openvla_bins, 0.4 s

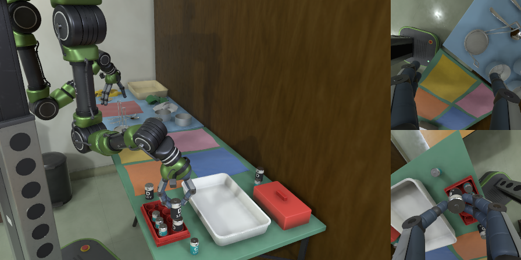R -60 220 921, -3 92 39, -100 -1 -5, 24, tips 0 -22 144, 12 19 146, -12 20 146. L -426 -165 1588, -3 92 40, 52 -33 79, 126, tips 0 75 145, 12 -74 147, -12 -74 147. Base. Camera 1523, 3 -92 -40

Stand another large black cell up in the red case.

122 117 161 128 84 108 19 128 128 128 128 128 128 128 128 128 128 128 128 128 128 128 255 128 128 128 128 128 128 128 128 128 128 128 128
